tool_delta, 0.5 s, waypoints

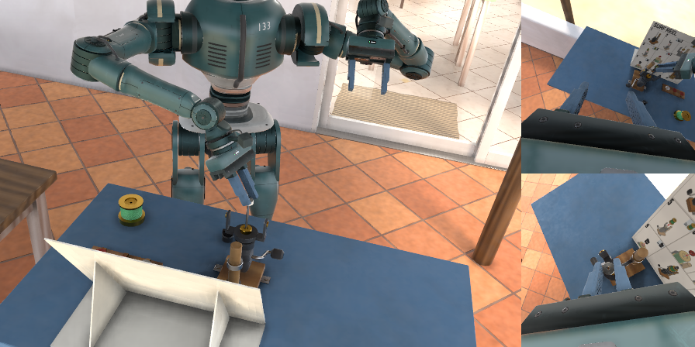R 36 728 986, 49 82 -30, -54 1 -84, 21. L 306 535 1205, -4 70 -71, -100 1 6, 68. Base. Camera 970, 5 56 83, 100 -9 0

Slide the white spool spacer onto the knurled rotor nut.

R457499560500500500479 L501500500500500500500 B500500500
